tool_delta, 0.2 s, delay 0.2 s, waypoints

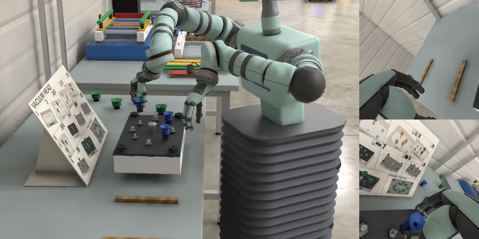R -132 561 1574, 0 100 0, -63 0 77, 22, tips 13 21 105, 20 55 105, 5 56 105. L 39 532 1318, 0 100 0, 48 0 88, 43, tips 13 -11 104, 20 -67 105, 5 -67 105. Base. Camera 750, 0 37 93, 100 0 0

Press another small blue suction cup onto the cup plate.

R499502518500500501497t500504499i500499500m500499500 L500500500500500500499t500500500i500500500m500500500 B500500500
